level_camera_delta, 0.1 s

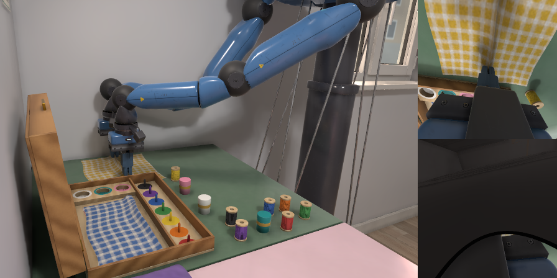R -314 381 1049, 0 100 0, 88 0 47, 3. L -232 381 900, 0 100 0, 88 0 47, 2. Base. Camera 410, 1 29 96, 100 -5 0

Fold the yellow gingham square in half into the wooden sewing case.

R500470500500500500497 L501471500500500500498 B500500500
